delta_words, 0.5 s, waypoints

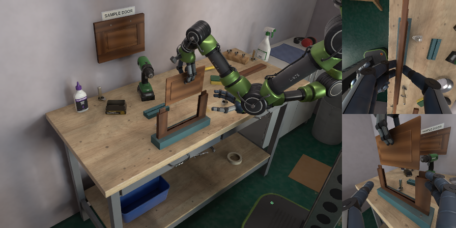R 234 755 1137, -98 0 19, 19 0 98, 110, tips 0 -64 146, 12 63 146, -12 63 146. L 90 652 1146, 6 100 -5, -61 7 79, 5, tips 0 12 145, 12 -10 146, -12 -10 147. Base. Camera 1859, 2 59 81, 100 -4 0

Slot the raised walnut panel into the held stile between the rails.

R right 0 open 1t500500500i500500500m500500500 L down 18 near 1 close 5t500470483i500527484m500528484 B500500500
